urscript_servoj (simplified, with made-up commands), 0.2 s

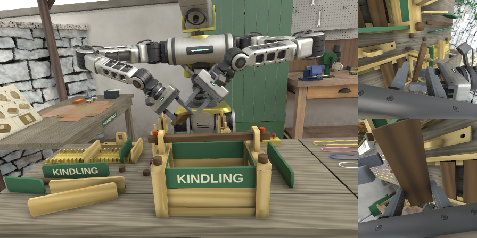R joints 92 57 -110 124 -72 35 -129, 351 -66 185, 0 70 -71, 0 -71 -70, 50. L joints 89 35 -94 107 -75 45 -133, 413 -32 235, 0 -69 -72, -29 -69 66, 35. Torso joints 462. Base. Camera 1173 2 433, -95 -10 -30, -9 99 -7
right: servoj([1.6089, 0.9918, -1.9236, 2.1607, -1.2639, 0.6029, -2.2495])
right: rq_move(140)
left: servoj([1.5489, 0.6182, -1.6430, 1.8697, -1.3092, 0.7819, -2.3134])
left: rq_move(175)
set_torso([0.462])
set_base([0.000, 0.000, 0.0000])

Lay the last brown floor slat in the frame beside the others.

right: servoj([1.6446, 0.9046, -1.9789, 2.1636, -1.3587, 0.6174, -2.1037])
right: rq_move(163)
left: servoj([1.6197, 0.7169, -1.6454, 1.8985, -1.2665, 0.9374, -2.3060])
set_torso([0.463])
set_base([0.000, 0.000, -0.0003])
